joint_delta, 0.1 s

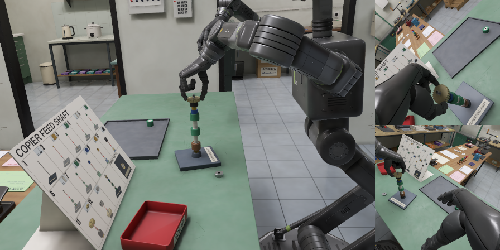R joints 121 71 -80 118 115 -73 39, 375 -193 338, -16 39 -91, 92 39 0, 96, tips 15 -12 123, 21 106 124, 4 106 125, -13 107 122, -28 104 102. L joints 128 45 -105 121 80 -72 72, 451 129 232, 0 0 -100, -99 13 0, 23, tips 15 -20 124, 15 -73 125, 6 -44 69, -10 -40 61, -21 -40 55. Torso joints 251. Base. Camera 364 1199 540, 10 -93 -35, -99 -8 -6

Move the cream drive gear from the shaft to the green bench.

L500500500500500500500485t501486498i502513497m500500497r500500497l500500498 B500500500
